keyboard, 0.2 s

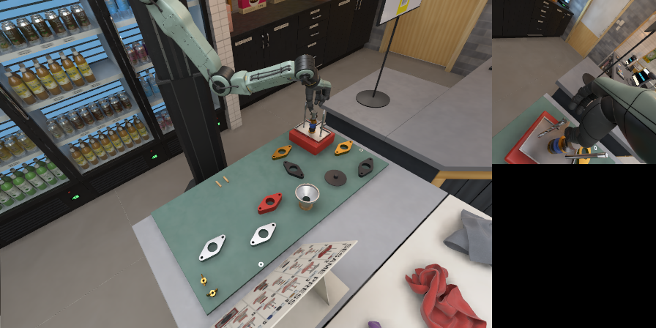R 251 650 963, 2 100 -1, 71 0 71, 39, tips 16 29 148, 31 87 150, 8 88 150, -13 48 79. Base. Camera 1685, -7 72 69, 100 10 0

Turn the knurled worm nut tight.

> d14 w3 z17 thumb 1 -4 0
